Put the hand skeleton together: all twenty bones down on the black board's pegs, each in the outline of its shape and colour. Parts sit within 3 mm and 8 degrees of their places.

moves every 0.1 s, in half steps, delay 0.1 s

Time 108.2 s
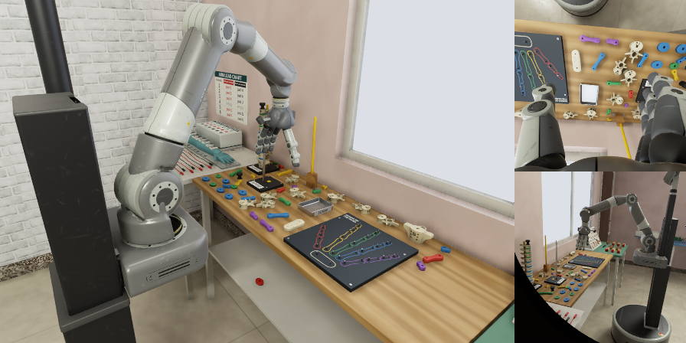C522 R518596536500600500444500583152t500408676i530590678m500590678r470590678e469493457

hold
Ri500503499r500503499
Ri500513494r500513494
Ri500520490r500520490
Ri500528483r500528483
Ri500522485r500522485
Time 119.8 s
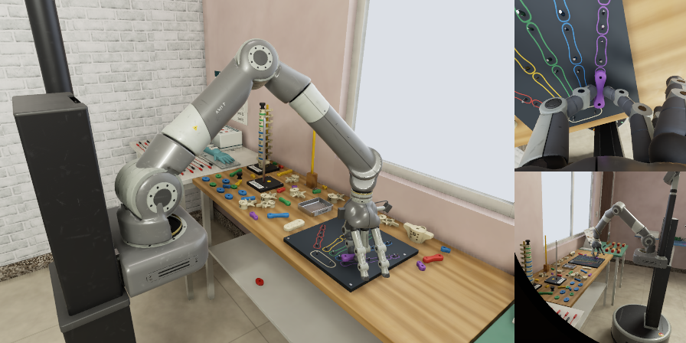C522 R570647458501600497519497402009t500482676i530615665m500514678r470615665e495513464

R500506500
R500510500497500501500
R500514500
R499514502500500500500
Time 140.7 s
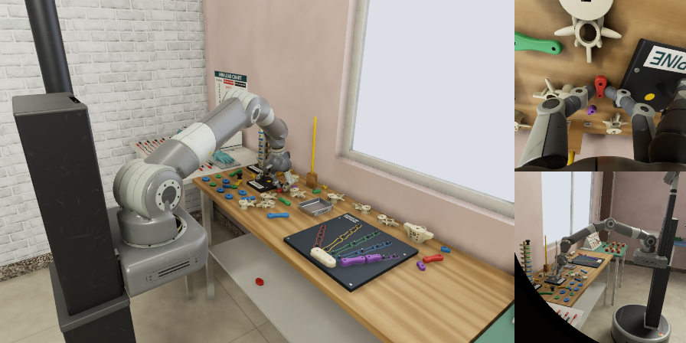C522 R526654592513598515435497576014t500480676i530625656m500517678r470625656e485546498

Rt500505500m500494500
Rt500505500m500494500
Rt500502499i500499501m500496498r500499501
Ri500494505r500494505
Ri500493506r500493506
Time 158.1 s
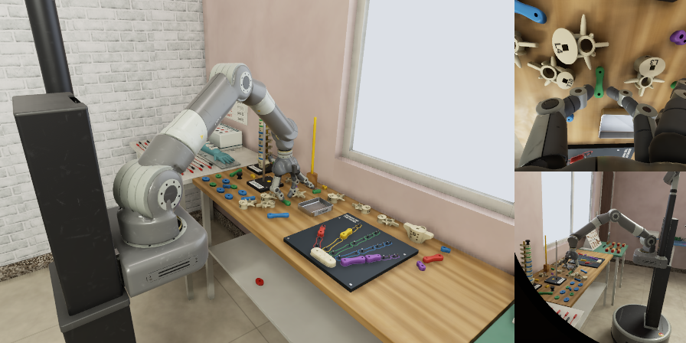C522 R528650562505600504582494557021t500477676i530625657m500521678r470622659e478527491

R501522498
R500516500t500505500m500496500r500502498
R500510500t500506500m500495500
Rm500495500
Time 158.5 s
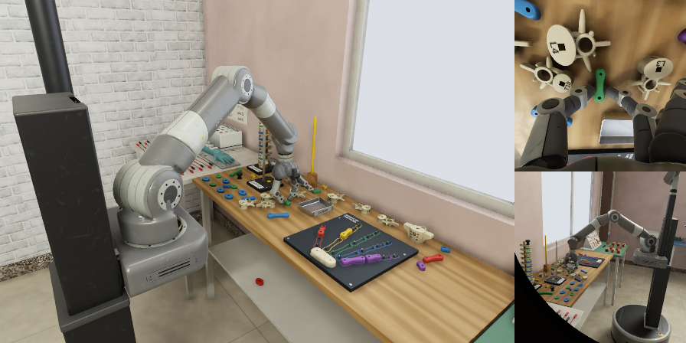C522 R528654562505600504582494557016t500480676i530625657m500519678r470622660e479529492

Rt500506500m500495500
Rt500506500m500495500
Rt500503500m500498500
Rt500502499i500499501m500496498r500502498
Ri500497503r500499500
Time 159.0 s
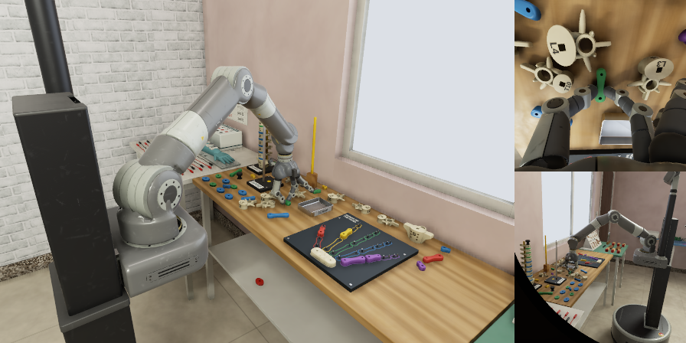C522 R528654562505600504582494557009t500484677i530625657m500516679r470621660e479529492

Ri500495504r500499501
R500498500r500499500
R500494500i500497503r500501499
R500486500i500495504
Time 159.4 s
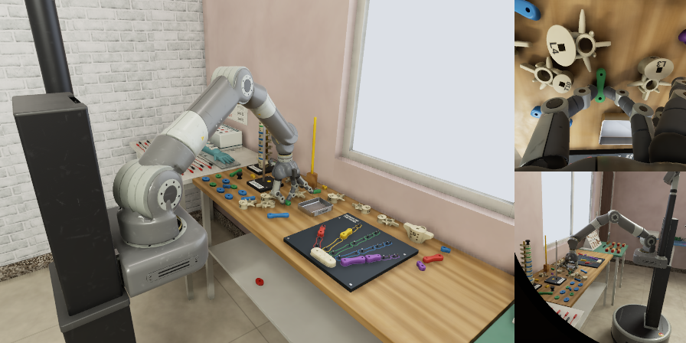C522 R528654562505600503582494557009t500483676i530620661m500515678r470618663e479529492

R500480500i500495504r500496503
R500486500i500497502
hold
Ri500498501r500497502
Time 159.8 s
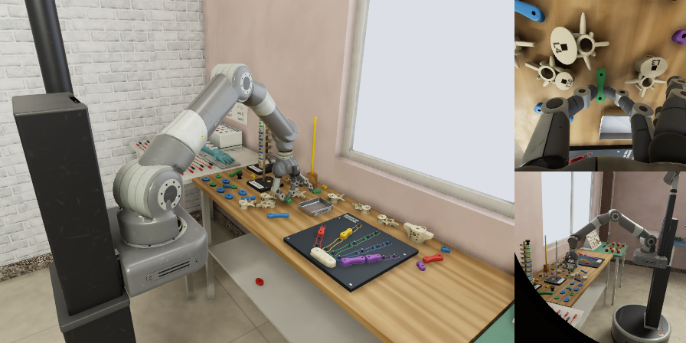C522 R528651562505600504582494557009t500483676i530615665m500515678r470615665e478527491

hold
R501496498
R503488497
R506478490500506500500
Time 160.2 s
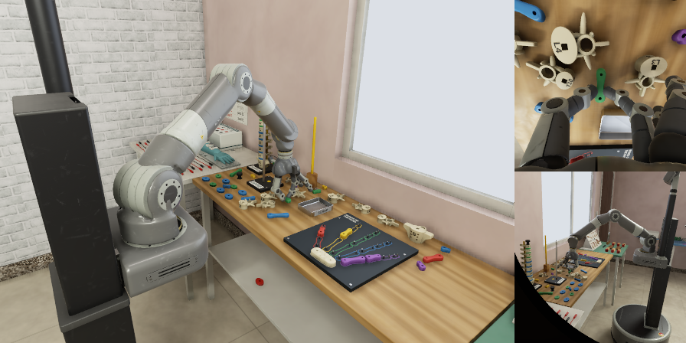C522 R528650562505600504582494557009t500483676i530613666m500515678r470613666e478527491

R519468471500518500500
R534464449499532502500
R553472425500546500500
R563488405500556500500
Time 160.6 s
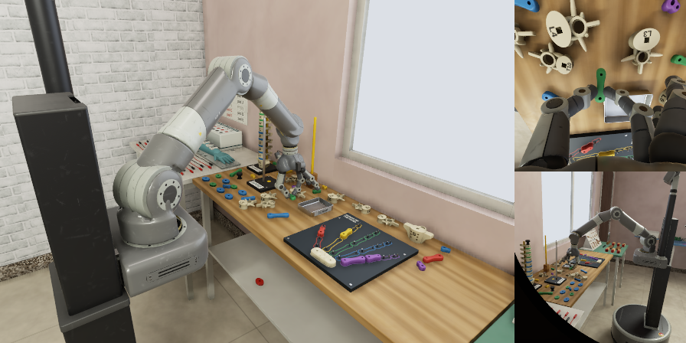C522 R535643552506600502593494536009t500483676i530613666m500515678r470613666e479520486

R571498395500562500500
R574500394499562502500
R572500394499560502500
R572498394500560500500
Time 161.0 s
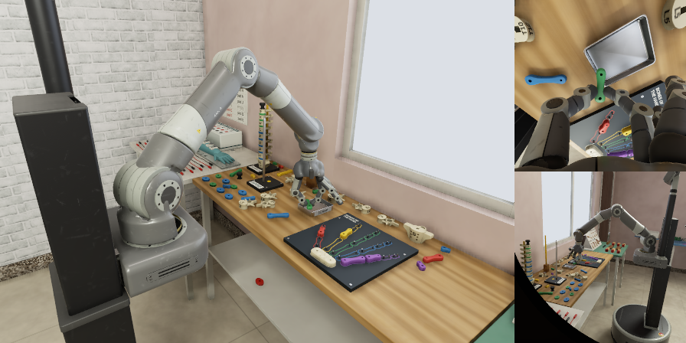C522 R551643528506600500599494490009t500483676i530613666m500515678r470613666e483517479

R572500394498560499500
R572500394498560499500
R571500395500560500500
R571500395500560500500
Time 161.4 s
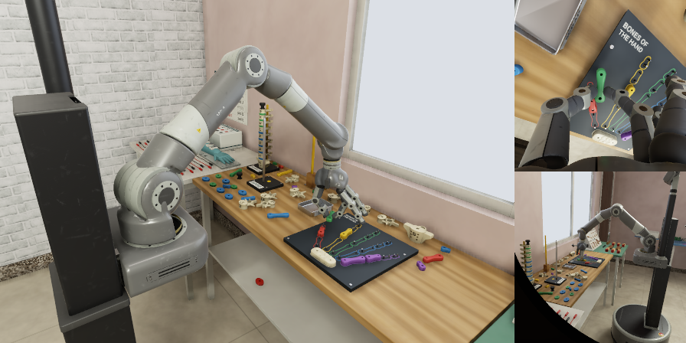C522 R567643505505600497584494446009t500483676i530613666m500515678r470613666e489517474

R567500402498558499500
R559502416498552499500
R540508441498538499500
R523516464501522498500
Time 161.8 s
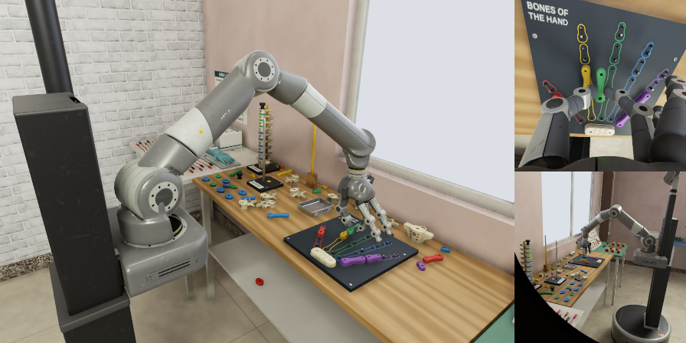C522 R579644487503600495558494418009t500483676i530613666m500515678r470613666e496521471

R511518483501510498500
R503514497
R499508502
R499504502
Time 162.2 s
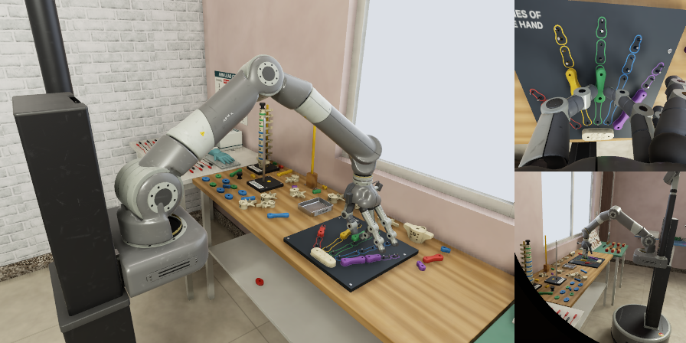C522 R581647485503600495554494416009t500483676i530613666m500515678r470613666e498523471

hold
hold
R500502500
R500506500499500502500
R500512500
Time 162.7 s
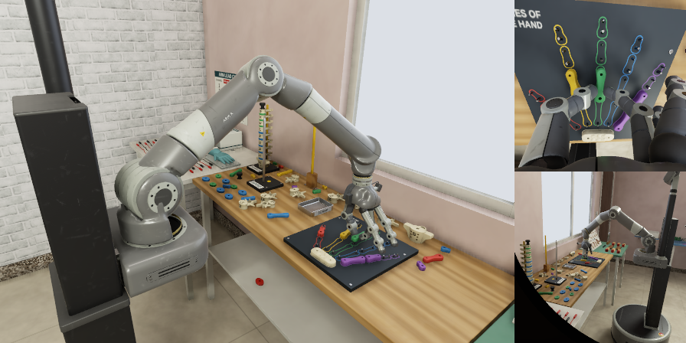C522 R581648485503600495554494416009t500483676i530613666m500515678r470613666e498523471

R501514498
R501512498
R500510500
hold
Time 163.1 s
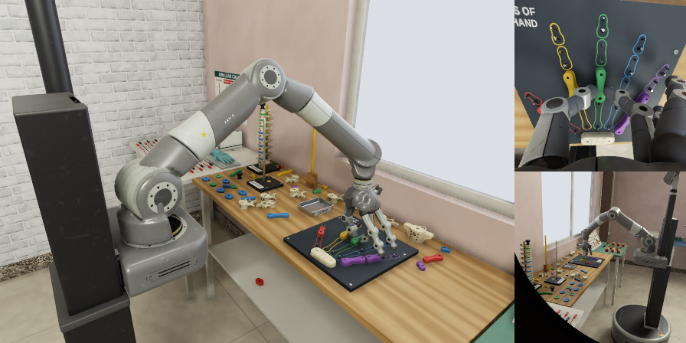C522 R581650485503600495554494416009t500483676i530613666m500515678r470613666e499525472

hold
hold
Rt500501499m500498499
R498498499t500500501m500499500
Rt500498500m500502500
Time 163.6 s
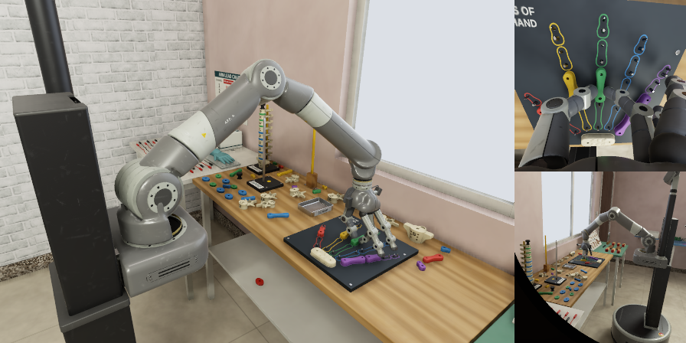C522 R581650485503600495554494416009t500483676i530613666m500516678r470613666e499525472

R500494500t500497500m500503500
R497486501t500496500m500504500
R491476507500502500500t500495500i500503498r500503498
R474468522500508500500t500497500i500507495r500507495
